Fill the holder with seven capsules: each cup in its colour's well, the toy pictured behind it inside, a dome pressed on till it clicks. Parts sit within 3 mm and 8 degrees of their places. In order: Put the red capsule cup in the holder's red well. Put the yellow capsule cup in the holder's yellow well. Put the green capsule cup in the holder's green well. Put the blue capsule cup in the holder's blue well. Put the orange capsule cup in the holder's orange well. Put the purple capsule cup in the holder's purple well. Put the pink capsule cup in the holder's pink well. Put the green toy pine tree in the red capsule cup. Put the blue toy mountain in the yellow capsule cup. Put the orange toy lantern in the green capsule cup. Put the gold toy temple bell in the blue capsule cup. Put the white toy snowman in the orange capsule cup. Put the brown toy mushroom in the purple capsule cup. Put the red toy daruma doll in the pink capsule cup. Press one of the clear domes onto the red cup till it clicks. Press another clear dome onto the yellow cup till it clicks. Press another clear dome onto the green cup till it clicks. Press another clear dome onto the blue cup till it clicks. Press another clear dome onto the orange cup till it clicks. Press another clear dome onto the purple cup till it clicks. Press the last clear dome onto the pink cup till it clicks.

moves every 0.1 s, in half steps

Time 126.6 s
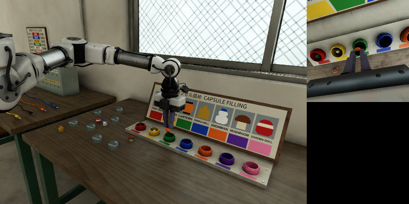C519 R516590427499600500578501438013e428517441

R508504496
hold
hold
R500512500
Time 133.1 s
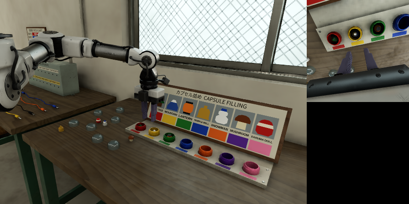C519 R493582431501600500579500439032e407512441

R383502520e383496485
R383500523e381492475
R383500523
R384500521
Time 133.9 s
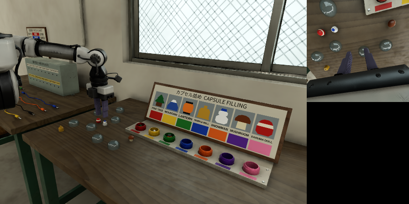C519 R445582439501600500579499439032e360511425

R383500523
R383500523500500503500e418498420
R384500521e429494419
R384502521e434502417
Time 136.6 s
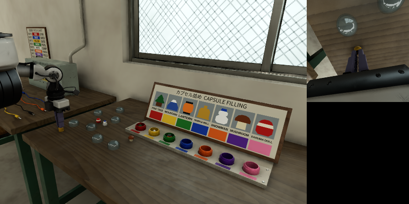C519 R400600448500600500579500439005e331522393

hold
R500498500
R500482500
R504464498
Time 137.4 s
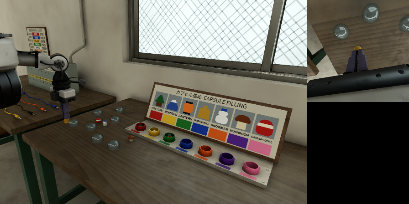C519 R411588445500600500579500439005e334516397

R610492474e553490577
R612498473e562496582
R611500472e572500582
R611500472e579500580
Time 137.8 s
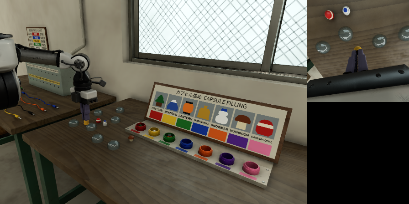C519 R434587439499600500579501439005e346515414

R611500472e584504577
R611500472e593506573
R611500472500500497500e599504566
R611500472e600500558
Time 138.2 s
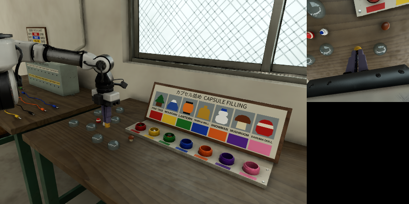C519 R457587434499600500579500439005e365515429

R611500472
R611498472
R611500472
R611500472e612506530
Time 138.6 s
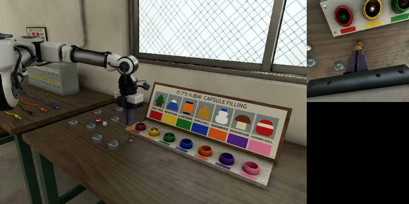C519 R480587428499600500579500439005e388517439

R611500472e614500521
R611498472e614500513
R610498474e611508506
R610500474e613508497
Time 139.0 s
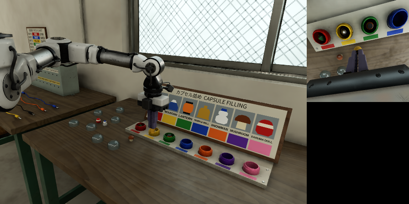C519 R503587422499600500579501439005e413517442

R611500472500500497500e609506491
R609500471e606508484
R601500474e600508479
R587506479e586510477
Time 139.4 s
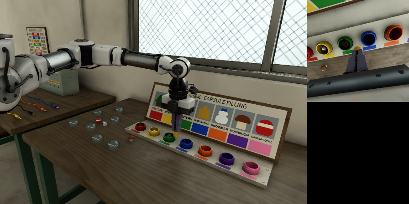C519 R524588417499600500579500439005e435519439

R567512485
R544516490
R522512495
hold
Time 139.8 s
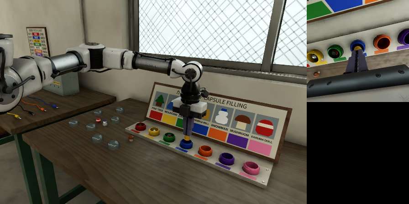C519 R532590415500600500579500439005e445521436

hold
hold
R500512500
R498522499
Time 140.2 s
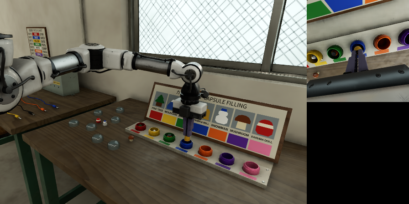C519 R532592415500600500579500439005e445522436

R498528499
R500524500
R500518500
R500512500
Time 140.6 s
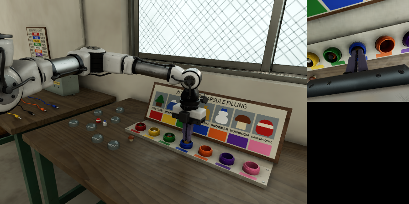C519 R532596415500600500579500439005e445525436

R500506500
hold
hold
R500500500500500500532
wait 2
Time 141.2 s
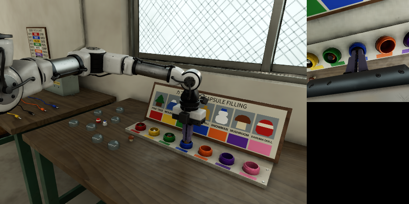C519 R532597415500600500579500439005e445525436

hold
hold
hold
R500498500
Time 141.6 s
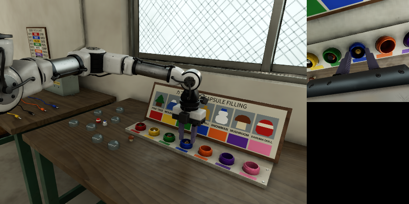C519 R532597415500600500579500439037e445525436

R500488500
R500478500e497484500
R500470500e501478498
R500470500
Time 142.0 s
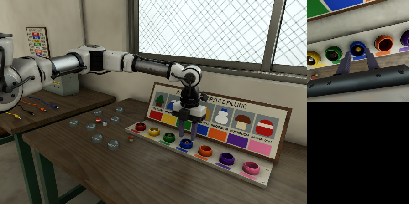C519 R532593415500600500579500439037e445522436

R500482500
hold
R500500500
hold
R500500500500500500463
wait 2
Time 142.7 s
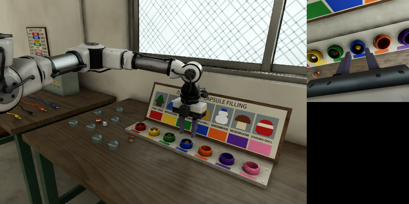C519 R532591415500600500579500439037e445521436

hold
hold
hold
hold
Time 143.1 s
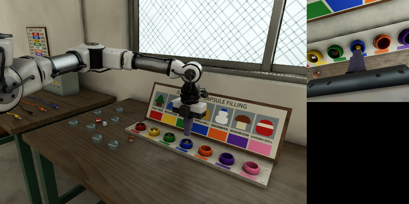C519 R532591415500600500579500439000e445521436

hold
R500504500
R500520500
R502536501
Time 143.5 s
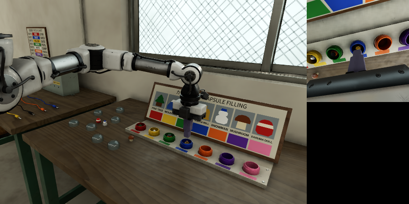C519 R532593415500600500579500439000e445522436

R502536501
R502524501
R500512500
R500506500
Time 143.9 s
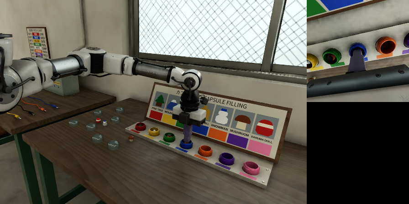C519 R532597415500600500579500439000e445525436

hold
R497504500
R496504499
R494504501
hold
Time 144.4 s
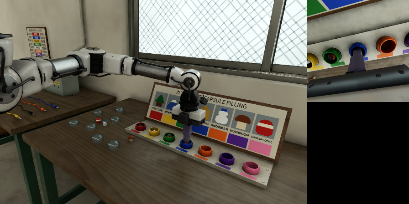C519 R532597415500600500579500439000e445525437

hold
R500496500
R500488500e501484498
R500474500
R501462498
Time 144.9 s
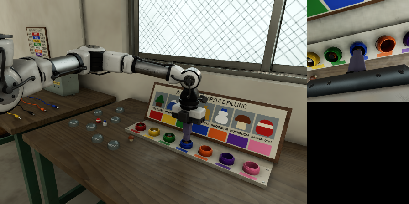C519 R532595415500600500579500439000e445523436

R503456500
R502456501
R500472500
hold
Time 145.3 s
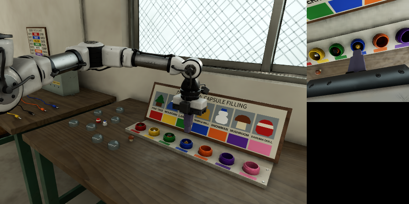C519 R532587415500600500579500439000e444520436

R500498500
R500500500
R499498502500500500532
R495488503
R486476507
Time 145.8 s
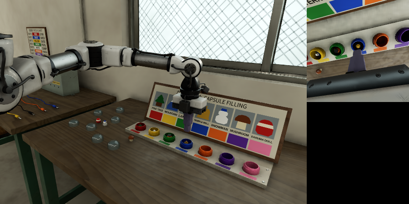C519 R532586415500600500579500439003e444519436

R462478521e459482513
R438488535e435484519
R416496545e414490523
R407500550e403496521
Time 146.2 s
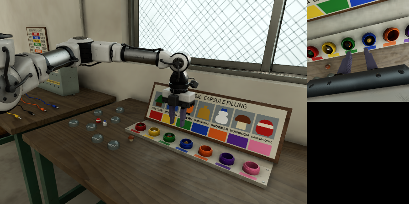C519 R520583421500600500579500439032e432516440

R404500554e399494516
R404500554
R403500552
R402502554500500503500e400498498
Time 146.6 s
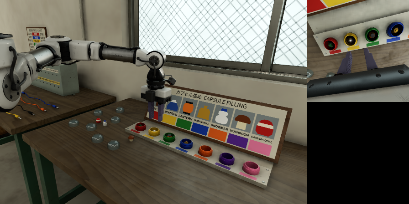C519 R500582432501600500579499439032e410516442

R402502554e401492491
R403500552
R403500552
R403500552e410500478
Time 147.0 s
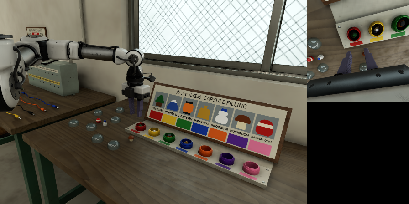C519 R480582443500600500579500439032e390516440

R403500552e413498473
R403500552e419498470
R403504552e421504467
R406506552e425506465
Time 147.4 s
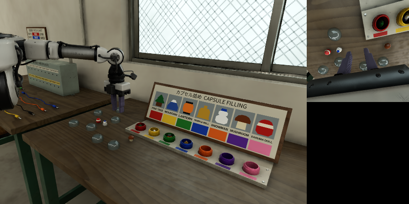C519 R460583454500600500579500439032e372516433

R415516547e440510469
R429526540e453512475
R454538524
R477538512
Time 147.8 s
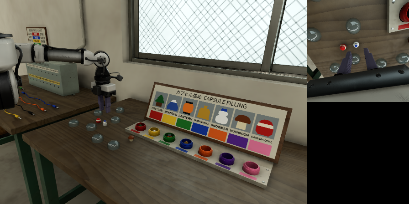C519 R446588462500600499579499439032e362519428

R493526505
hold
hold
hold
hold
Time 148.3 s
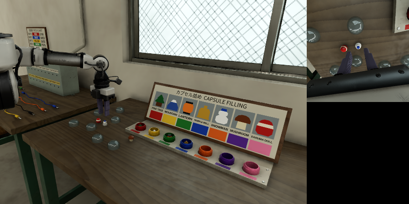C519 R445591462500600500579500439032e362521428

R501524498
R503544500
R503548500
R500532500
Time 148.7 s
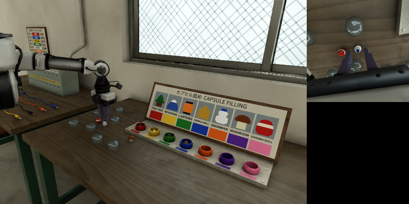C519 R445598462500600499579500439032e362524429

R498518499
hold
hold
hold
R500498500502500501476
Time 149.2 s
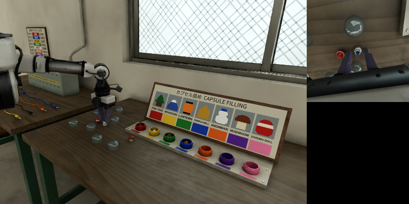C519 R445600462500600500579500439032e362526429

hold
R500500500500500500500
hold
hold
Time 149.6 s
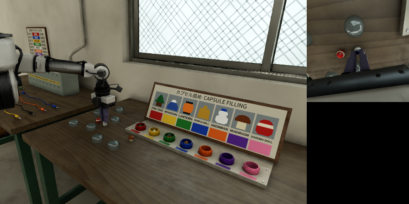C519 R445600462500600500579500439009e362526429

hold
R502492501e500490500
R500474500e503480500
R509456495e504474501
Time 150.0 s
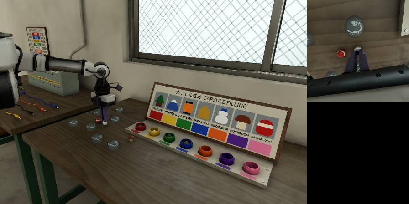C519 R445598462500600500579500439009e363524429

R524446483e513474506
R548448472e527472514
R573466459e547482525
R590482450e561490532
